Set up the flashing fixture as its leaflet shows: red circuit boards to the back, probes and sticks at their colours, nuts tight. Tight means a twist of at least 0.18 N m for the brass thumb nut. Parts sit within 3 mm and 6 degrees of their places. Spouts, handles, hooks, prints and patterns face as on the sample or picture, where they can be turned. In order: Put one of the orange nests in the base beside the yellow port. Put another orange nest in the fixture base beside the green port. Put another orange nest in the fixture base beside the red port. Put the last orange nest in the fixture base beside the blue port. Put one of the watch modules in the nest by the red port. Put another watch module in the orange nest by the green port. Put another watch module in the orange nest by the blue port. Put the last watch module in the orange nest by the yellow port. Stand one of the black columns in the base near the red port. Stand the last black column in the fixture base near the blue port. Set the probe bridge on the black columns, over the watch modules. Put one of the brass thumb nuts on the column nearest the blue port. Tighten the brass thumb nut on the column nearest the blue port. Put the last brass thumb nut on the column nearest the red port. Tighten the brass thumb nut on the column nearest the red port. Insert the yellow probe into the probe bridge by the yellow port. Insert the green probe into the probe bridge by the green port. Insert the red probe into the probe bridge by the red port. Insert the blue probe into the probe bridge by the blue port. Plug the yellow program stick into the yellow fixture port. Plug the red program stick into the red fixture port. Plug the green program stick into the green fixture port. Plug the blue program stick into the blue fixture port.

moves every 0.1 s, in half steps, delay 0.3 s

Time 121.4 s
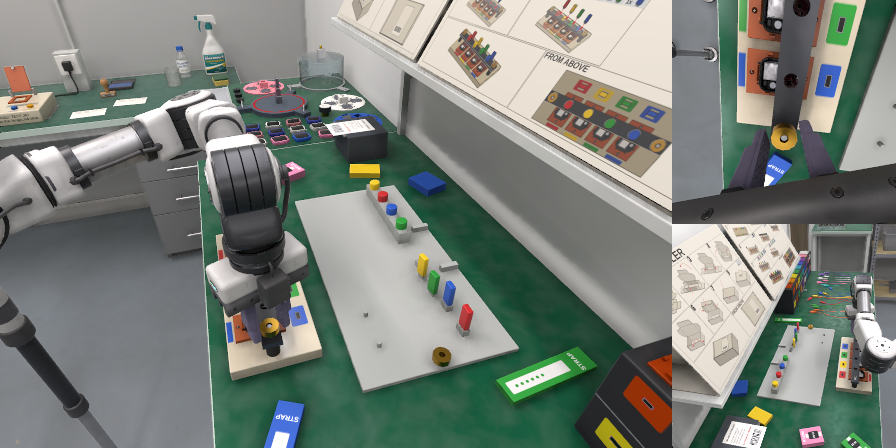C536 R475610341500600500571500571033e437568421

R500500500500388500500
R500500500500388500500
R500500500500388500500
R500500502500386500500
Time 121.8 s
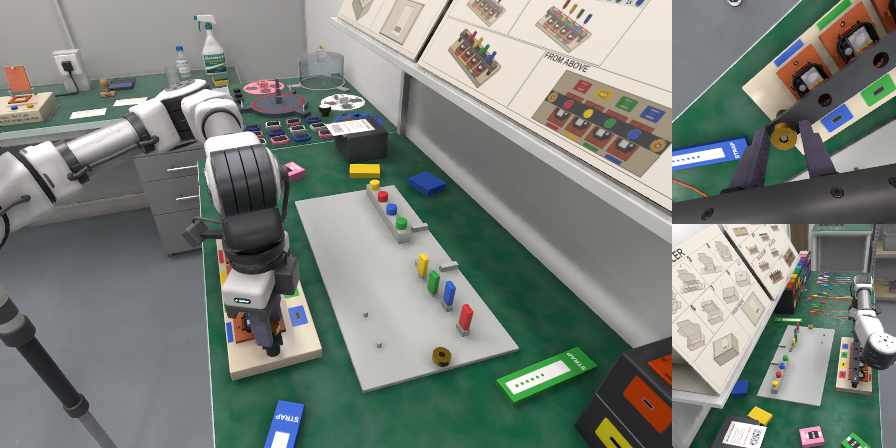C536 R475610341500600500495500600033e436562421

R502500500500386498500
R500500500500388498500
R500500500500388500500
R500500500498388500500
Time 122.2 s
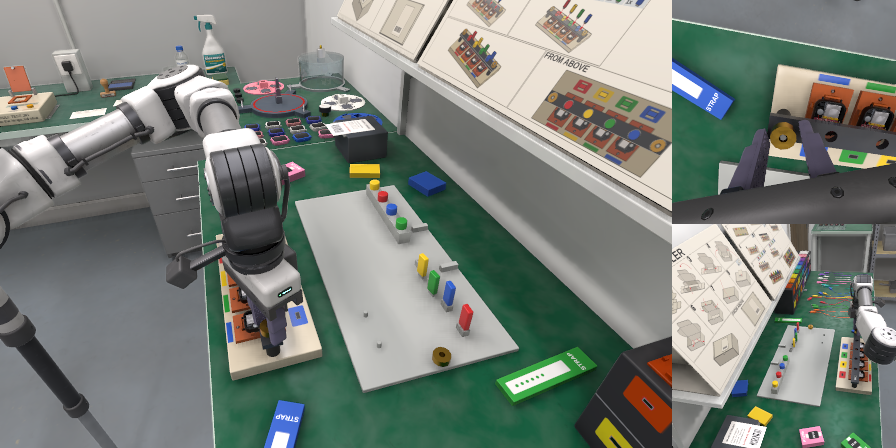C536 R475610341500600500422500562033e435556421

R500500500498388500500
R500498500500388500500
R500498500500386500500e496486497
R500500500500386498500e498498502
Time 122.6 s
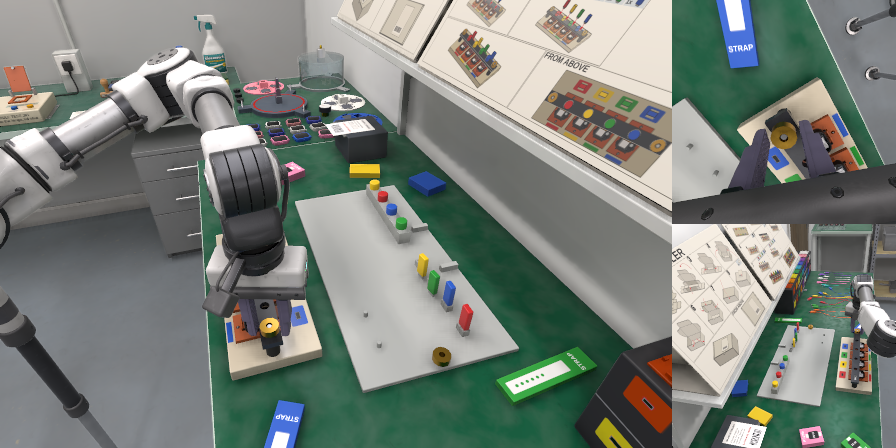C536 R475610341500600500401500483033e433550420

R500502500500388498500
R500500500500388500500e500502502
R500498500498388500500
R502500500498388500500e500504502
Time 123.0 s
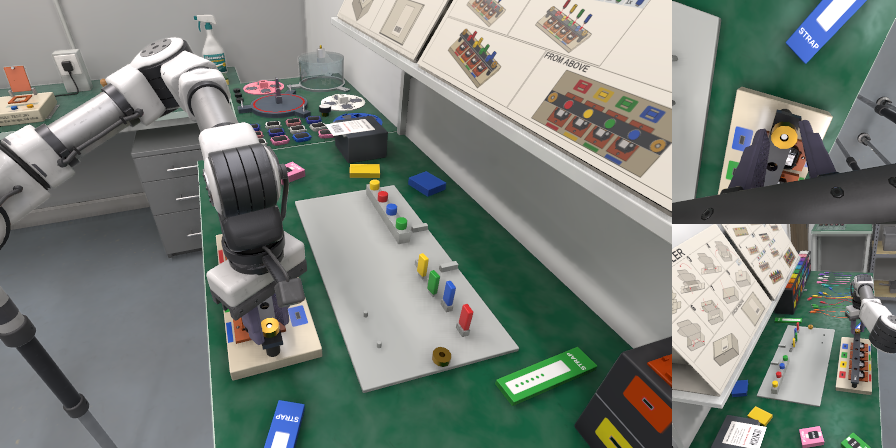C536 R475610341500600501448500415033e432546419

R500500500500388500500e502506502
R500500500500386500500
R500500500500386498500e500502502
R500500500500388498500
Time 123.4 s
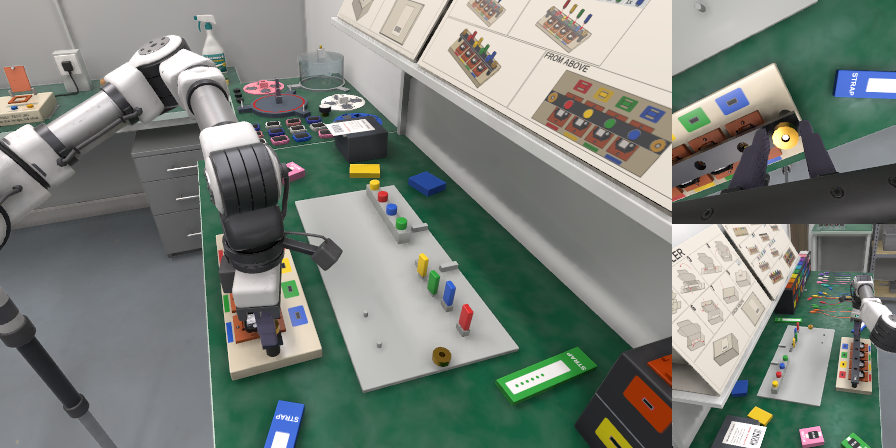C536 R475610341500600500529500404033e432548420

R500502500500388500500e503500496
R500500500500394500481e504508501
R500500498500434500500
R500500500
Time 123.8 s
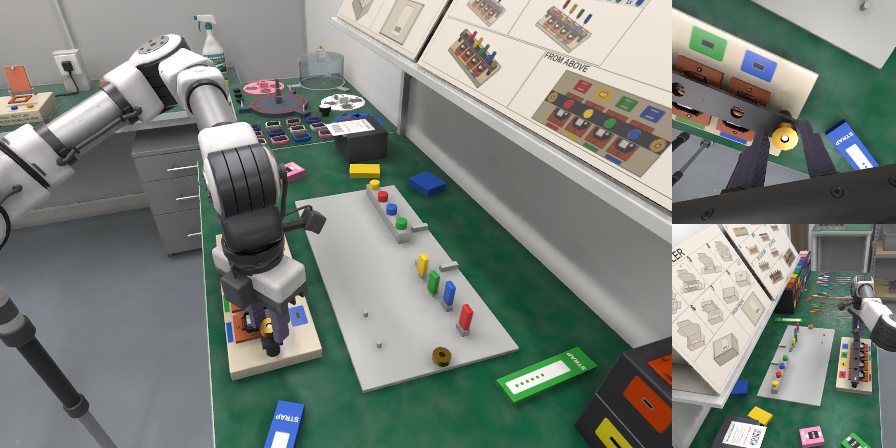C536 R475610341500600500591500458033e432546419

R500500500500496500500
hold
hold
R500500500500548500500
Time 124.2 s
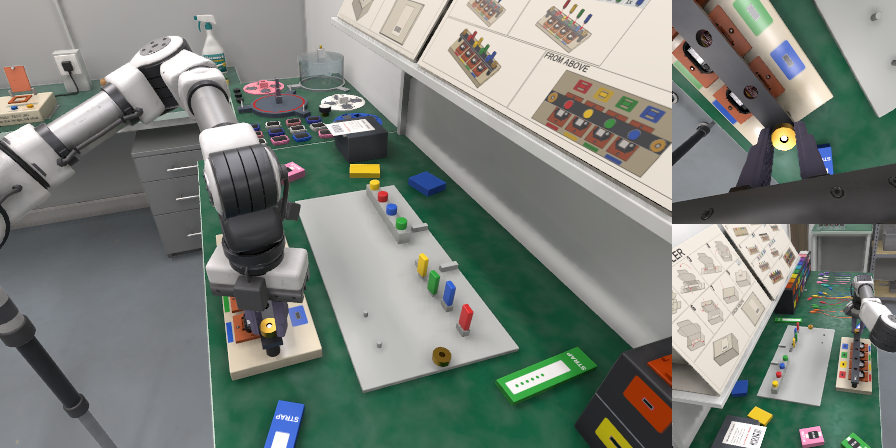C536 R475610341500600500599500487023e432547419

R500500500500596500500e507534507
R500500500500612500500
R500500500500612500500
R498500500500612500500
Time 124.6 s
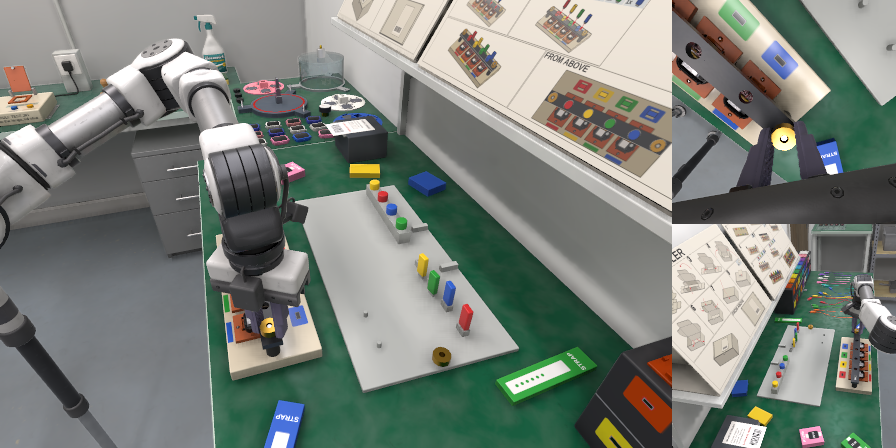C536 R475610341500600500589500454023e433550420

R498500500500612500500
R498500500502614500500e508532503
R498500500502614500500
R498500502500612500500
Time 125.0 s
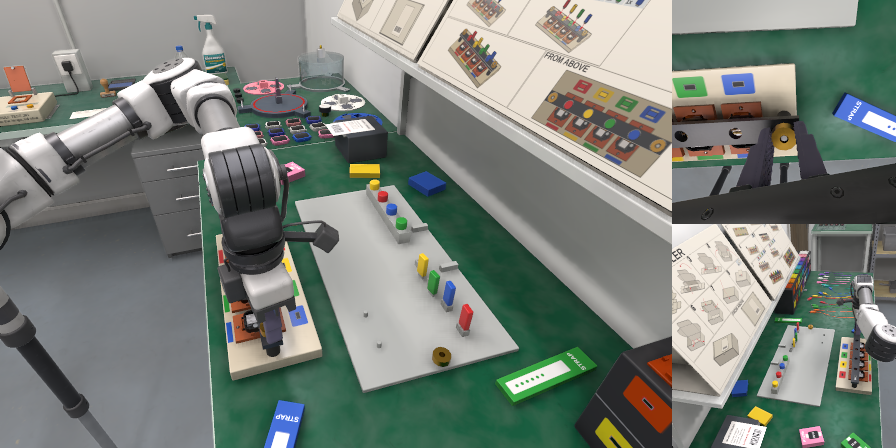C536 R475610341500600500525500403023e434557421

R498500502500612500500
R498500502502614500500
R498500502502614500500e506528499
R498500502502612498500
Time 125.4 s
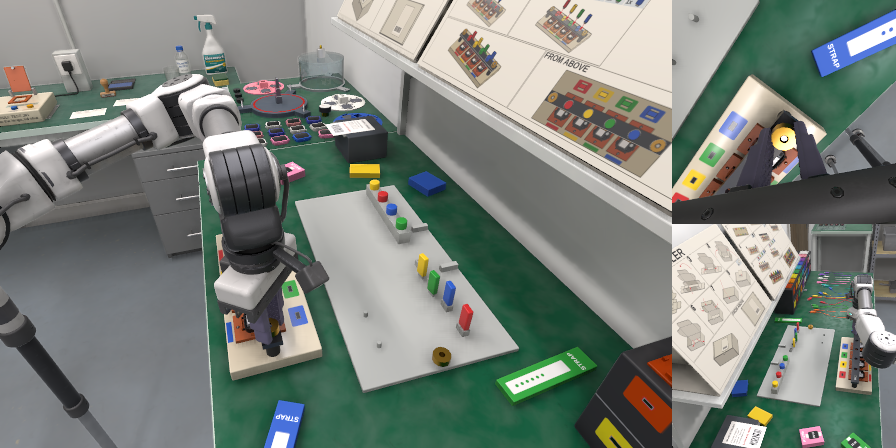C536 R475610341501600499444500417023e436563421

R500500502502612498500e498492502
R500500502502614498500
R500500502500614498500
R500500502500612500500
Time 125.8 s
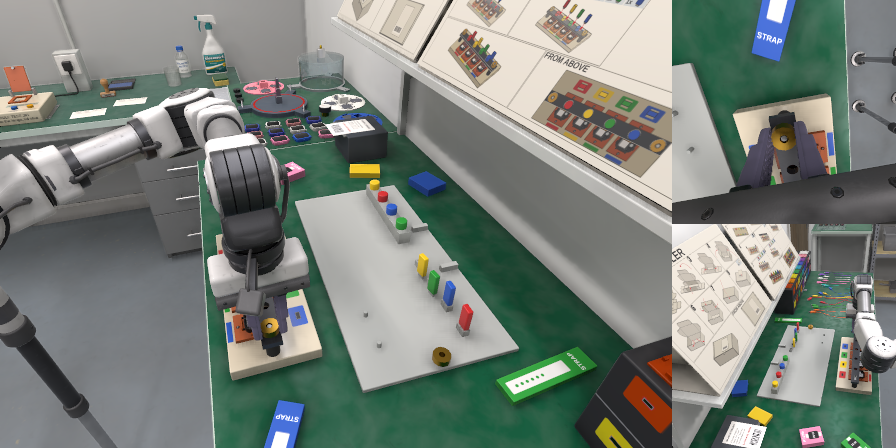C536 R475610341500600499401500488023e437566421

R500500502502612498500e498490502
R500500502500612498500e496478499
R500500502500612498500
R502500502500614500500
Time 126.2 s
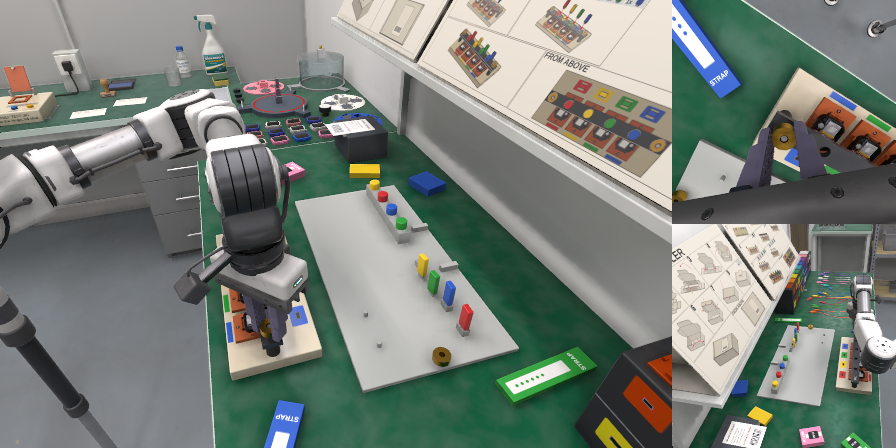C536 R475610341500600499425501566023e437567421

R502500502500614500500e498488500
R502500500500612498500
R502500500500612498500
R502500500500614498500
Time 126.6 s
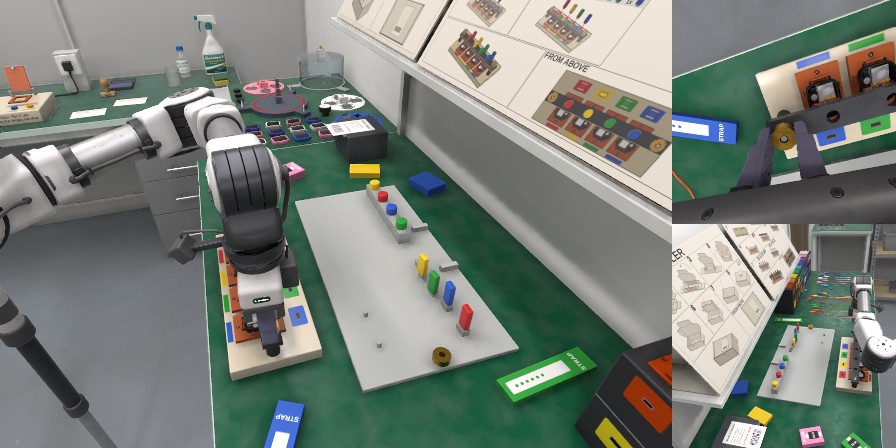C536 R475610341499600499500501600023e437566421

R500500500500606498510
R500500500500566498500
hold
hold
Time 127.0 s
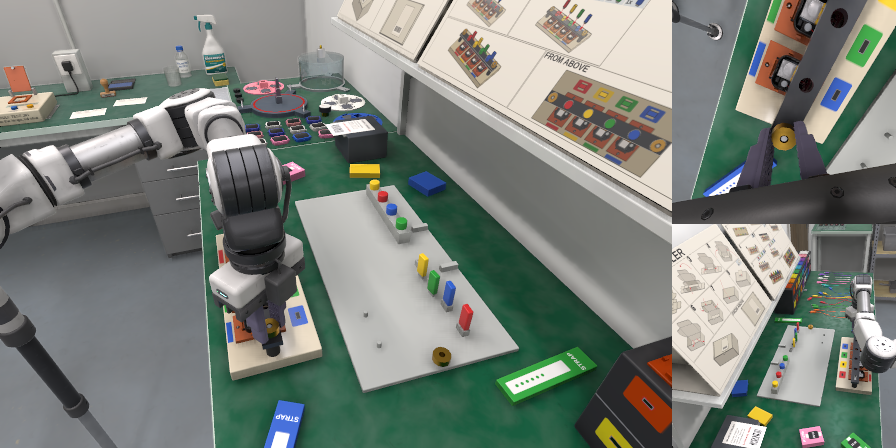C536 R475610341499600500574501568023e437568421

hold
hold
hold
hold
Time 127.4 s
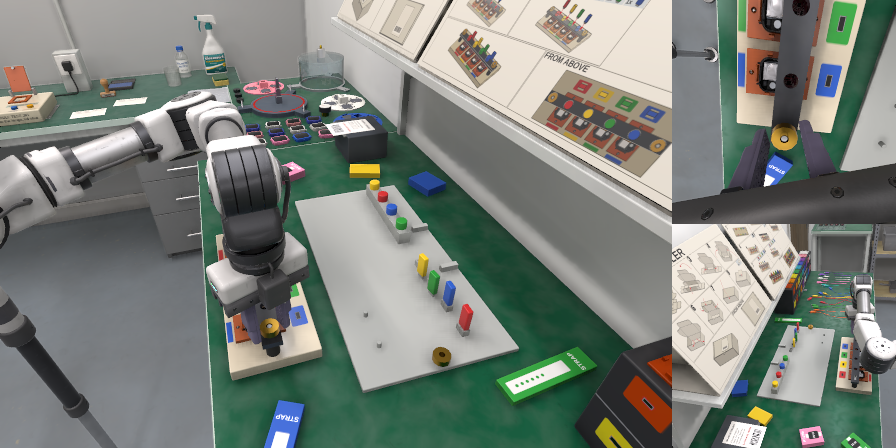C536 R475610341499600500580501560033e437569421

R500500500500454500500
R500500500500406500500
R500500500500390500500
R500500500500388500500
R500500500500386500500
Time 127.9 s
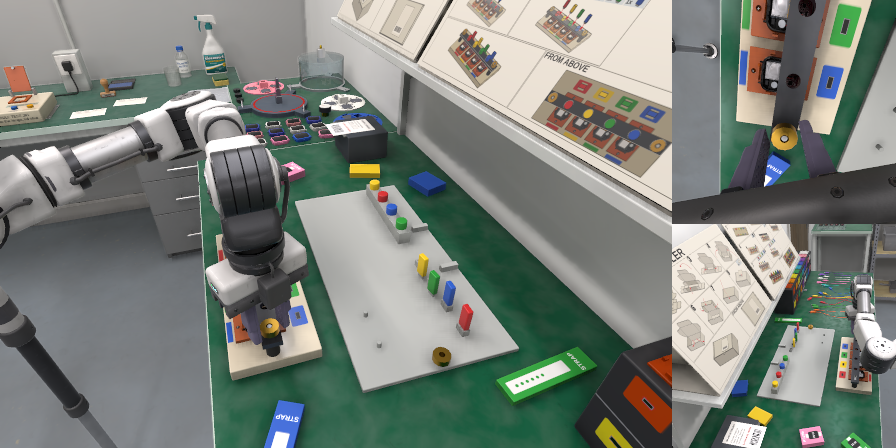C536 R475611341500600500564500577033e437567421

R502500500500388500500
R500500500500388500500
R500500502500386500500
R500500500500386500500
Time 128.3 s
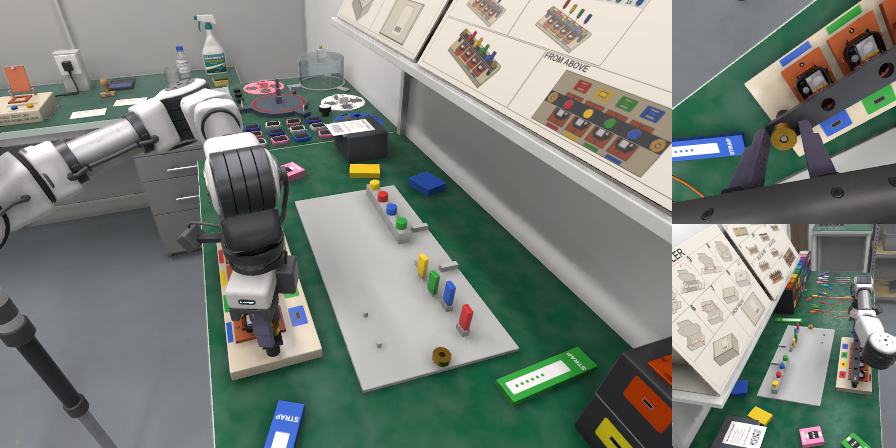C536 R475611341500600500485500599033e436561421

R500500500500388500500
R500500500498388498500
R500498502498388498500
R500500502500388500500
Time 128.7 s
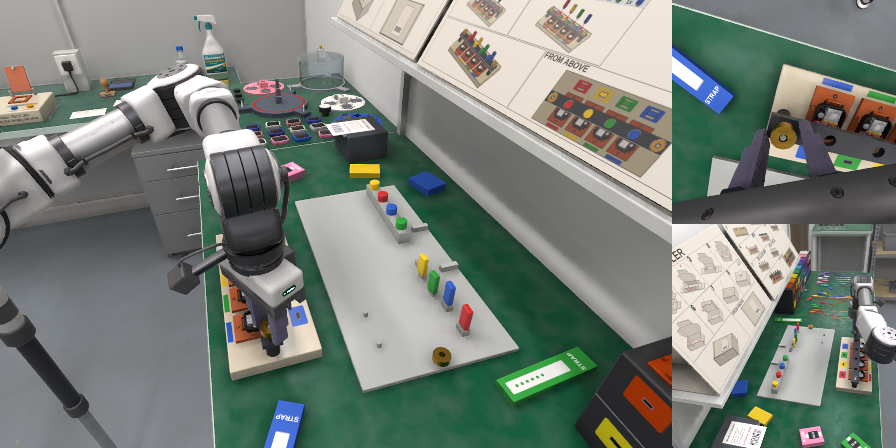C536 R475611341499600500416499554033e435555420

R500500500500388500500
R500500498500388500500e495478495
R500500500498388500500e498496500
R500500500498386500500
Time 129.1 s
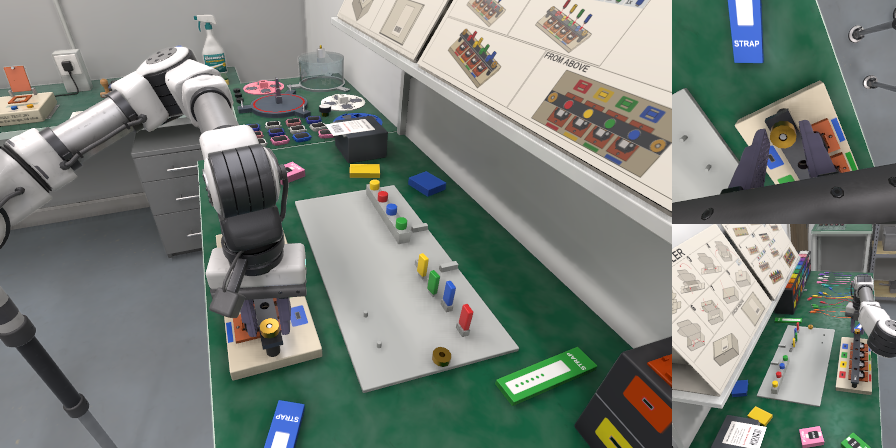C536 R475611341500600501404500473033e433548420

R500500500500386500500e502504500
R500498500500388498500e502506500
R502500500500388498500e498496500
R500500500500388500500e500502502
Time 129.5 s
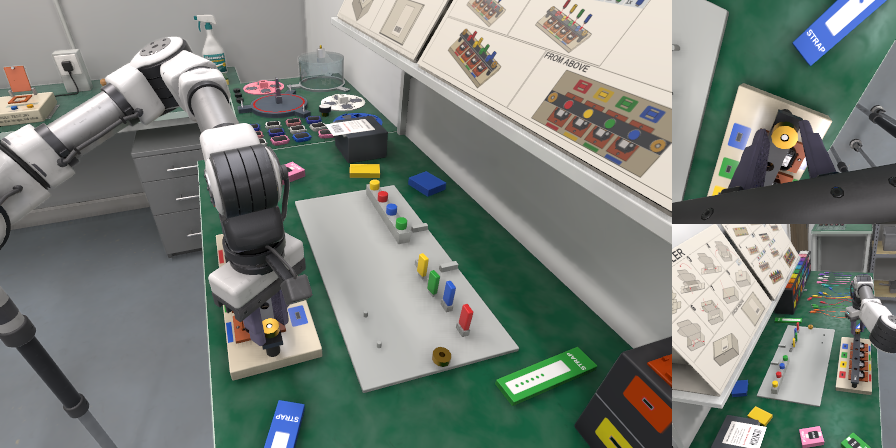C536 R475611341500600500456500410033e432547420

R500500498500388500500
R500500500500388500500e502502500
R500500500500386500500e502506502
R500500500498386500500
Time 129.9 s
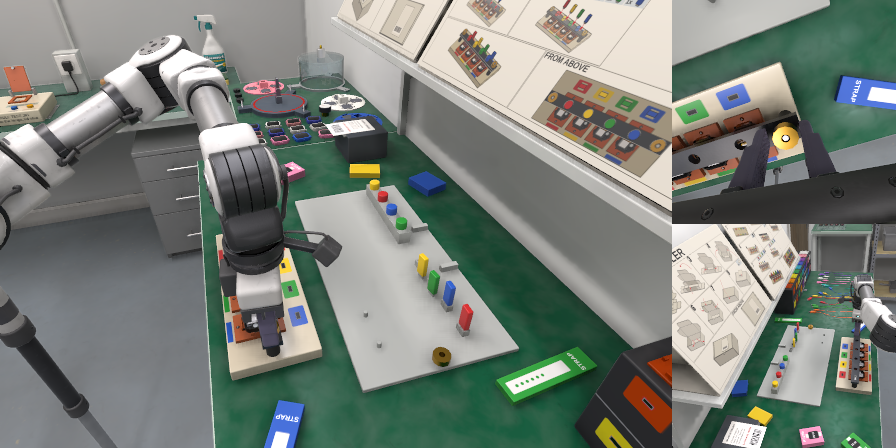C536 R475611341500600500538500407033e432547419

R500500500500396498481
R500500500500434500500
R500500500500476500500
hold
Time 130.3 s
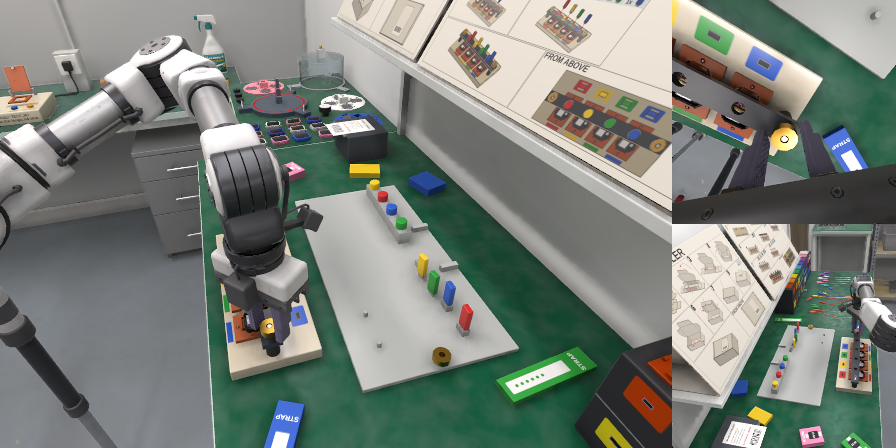C536 R475611341500600500594500467033e431544419

hold
hold
hold
hold
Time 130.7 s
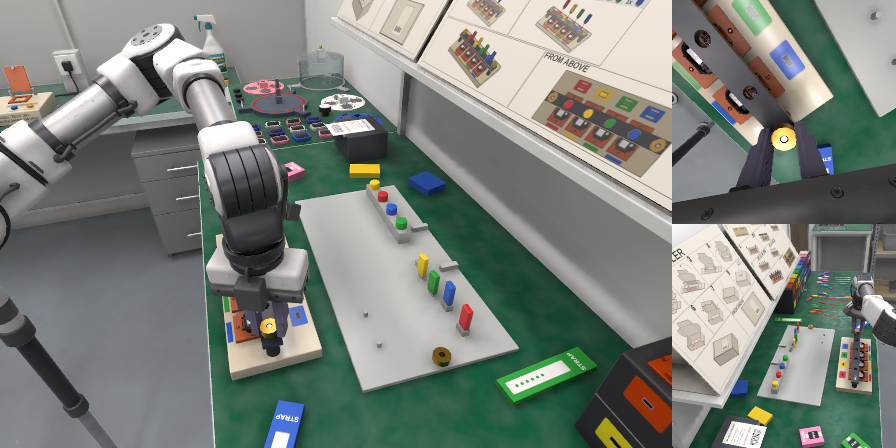C536 R475611341500600500599500486023e431543418

R500500500500546500500
R500500500500594500500e508536510
R500500500500612500500
R500500500500612500500
R498500500502612500500
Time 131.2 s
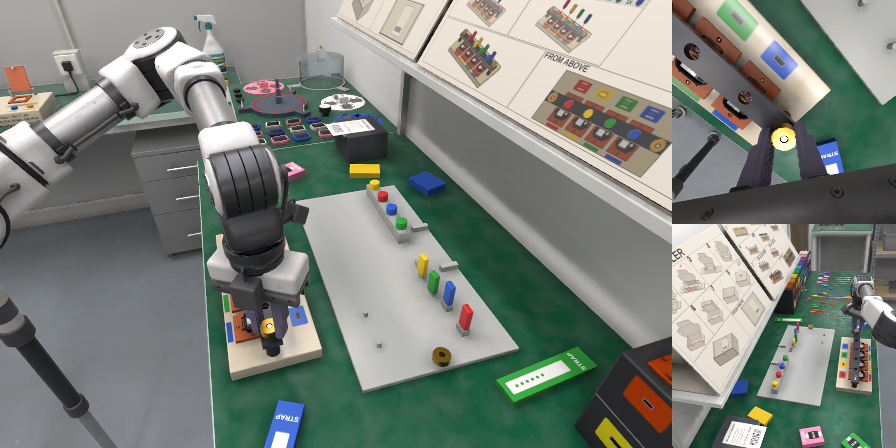C536 R475611341500600500588500453023e432546419

R498500500502612498500
R498500500500612498500e507536505
R498500502500612500500
R498500502502612500500
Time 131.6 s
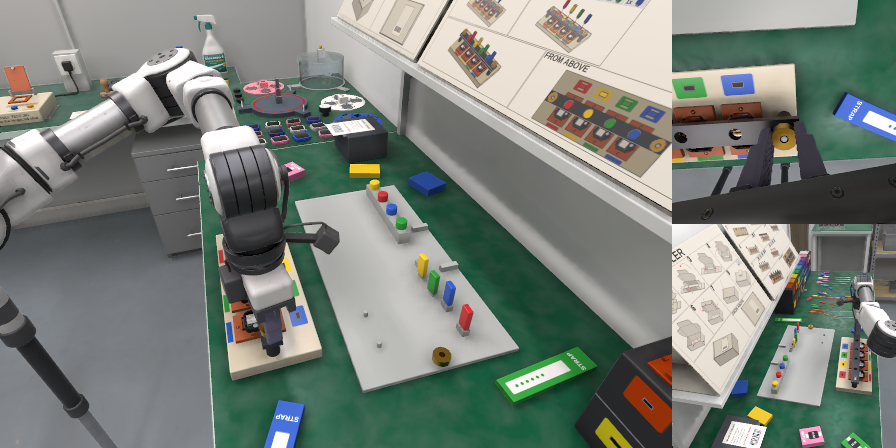C536 R475611341501600500524500403023e434553420

R498500502502612500500
R498500502502612500500
R498500502502612500500
R498500502502612500500e506528501
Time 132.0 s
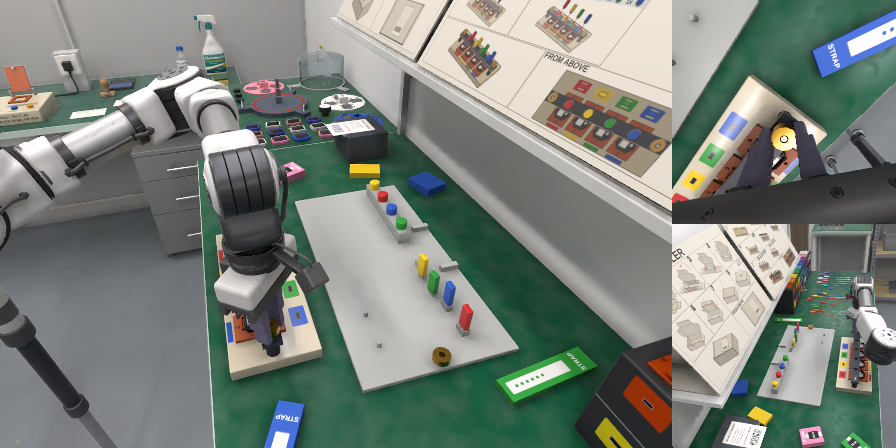C536 R475611341501600499444500417023e435560421

R498500502502612498500
R500500502502612498500
R500500502502612498500
R500500502500612498500e495488503
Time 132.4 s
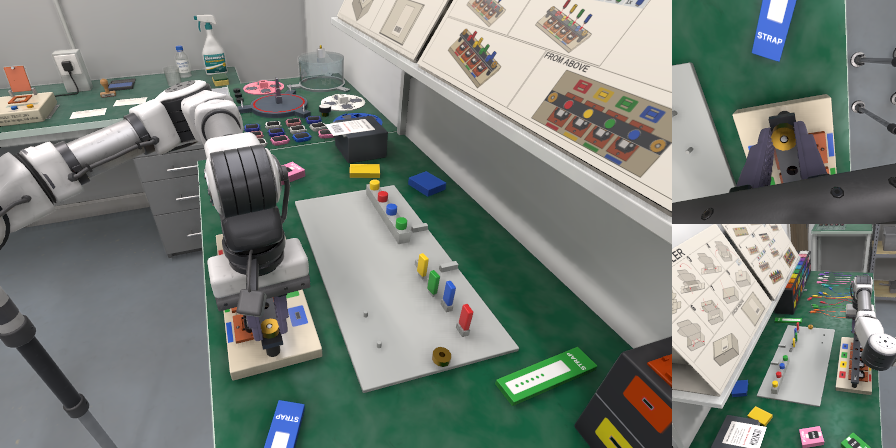C536 R475611341500600499401500487023e436566421

R500500502500612498500
R500500502502612498500
R500500502500612498500e503506496
R502500502500612498500e496484501
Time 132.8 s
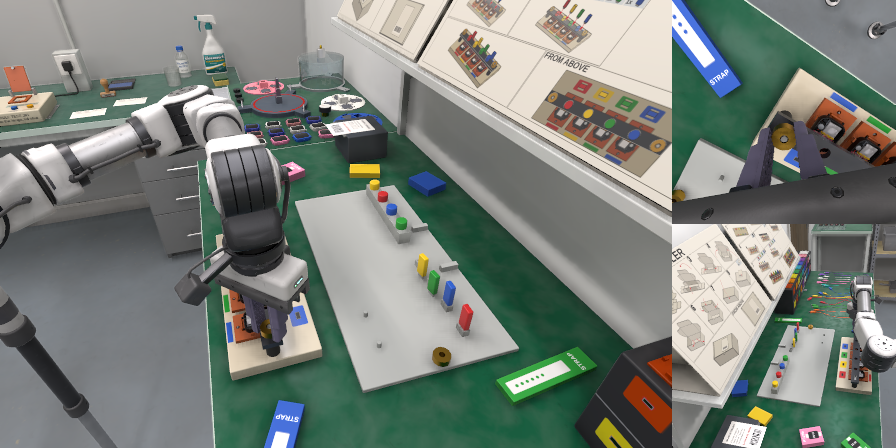C536 R475611341500600499424501565023e436566421

R502500502500612498500
R502500502500612498500
R502500500500612498500
R502500500500612498500
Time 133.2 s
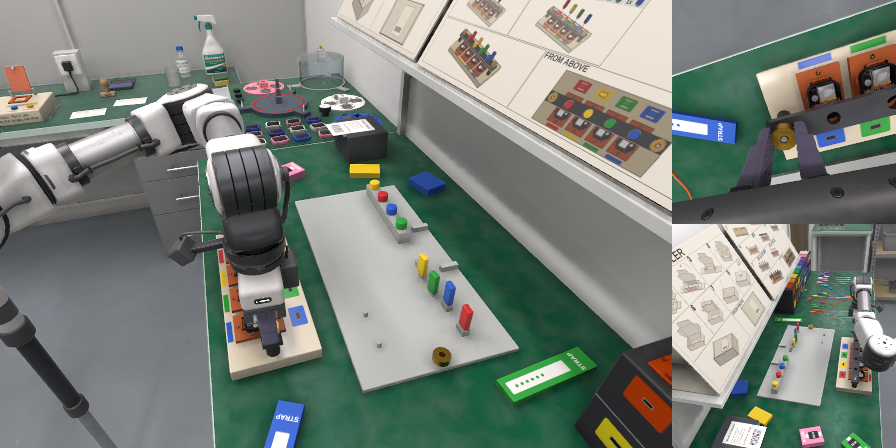C536 R475611341499600499498501600023e436566421

R502500500500606498510
R500500500500566498500
R500500500500524498500
hold
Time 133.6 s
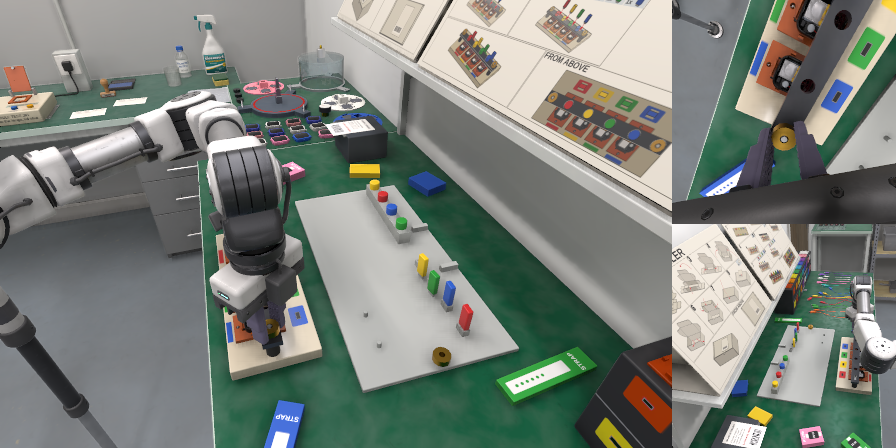C536 R475611341499600500572501569023e437569420

hold
hold
R500500500500452500500
R500500500500404500500
R500500500500386500500
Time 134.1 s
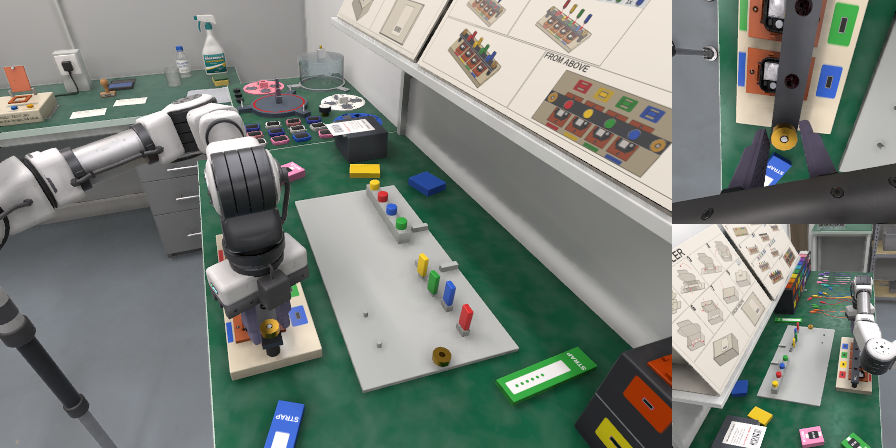C536 R475611341500600500579500561033e437570420

R500500500500386500500
R500500500500386500500
R500500500500386500500
R500500500500386500500
